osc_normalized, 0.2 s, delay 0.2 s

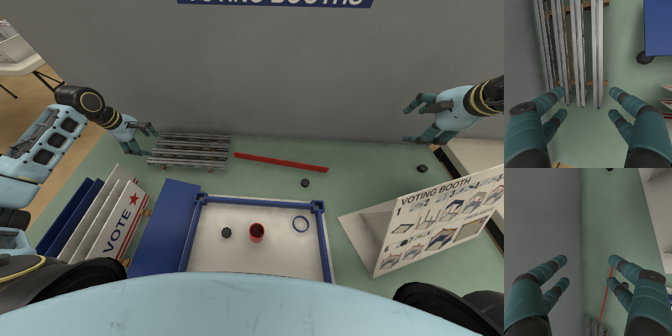R 487 -396 311, 52 -7 -85, -85 0 -52, 56, tips 19 -37 131, 19 36 131, -19 36 131, -19 -36 131. L 513 417 149, 25 -13 -96, -96 4 -26, 60, tips 19 37 131, 19 -39 131, -19 -39 131, -19 39 131. Base. Camera 123 6 609, 55 4 -83, 7 -100 0

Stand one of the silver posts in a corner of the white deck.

[0.000, -0.002, -0.001, 0.000, 0.000, 0.000, -0.02, 0.000, 0.000, 0.000, 0.000, 0.000, 0.000, 0.000, 0.000, 0.000, 0.000, 0.000, 0.000, -0.001, -0.031, -0.113, 0.013, 0.058, 0.010, 0.33, 0.000, 0.002, 0.000, 0.000, -0.005, 0.000, 0.000, -0.005, 0.000, 0.000, 0.005, 0.000, 0.000, 0.000, 0.000]
